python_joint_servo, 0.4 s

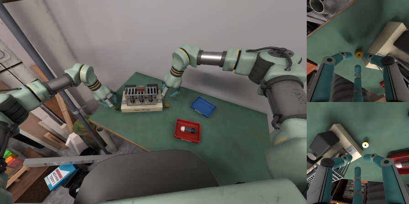R joints 91 33 -101 89 -106 81 13, 548 -128 123, 4 21 -98, -95 -30 -10, 33, tips 0 -25 147, 22 12 146, -22 12 147. L joints 75 37 -86 77 -111 86 -21, 562 188 56, -2 -30 -95, 83 -53 15, 33, tips 0 24 147, 21 -12 147, -21 -12 146. Torso joints 437. Base. Head -6 50. Camera 95 -4 608, 64 -7 -77, -11 -99 0
right.servo_j([1.592, 0.577, -1.768, 1.557, -1.856, 1.408, 0.233])
right.gripper.move(0.033)
right.move_thumb(0.000, -0.025, 0.147)
right.move_index(0.022, 0.012, 0.146)
right.move_middle(-0.022, 0.012, 0.147)
left.servo_j([1.309, 0.643, -1.501, 1.349, -1.944, 1.505, -0.369])
left.gripper.move(0.033)
left.move_thumb(0.000, 0.024, 0.147)
left.move_index(0.021, -0.012, 0.147)
left.move_middle(-0.021, -0.012, 0.146)
torso.move(0.437)
base.move(0.000, 0.000, 0.000)
head.move(-0.108, 0.874)

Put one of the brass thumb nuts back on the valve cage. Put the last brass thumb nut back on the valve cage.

right.servo_j([1.451, 0.647, -1.755, 1.497, -1.811, 1.272, -0.011])
right.gripper.move(0.034)
right.move_index(0.022, 0.013, 0.147)
right.move_middle(-0.022, 0.012, 0.146)
left.servo_j([1.310, 0.636, -1.502, 1.334, -1.942, 1.507, -0.376])
left.move_index(0.022, -0.012, 0.146)
left.move_middle(-0.022, -0.012, 0.146)
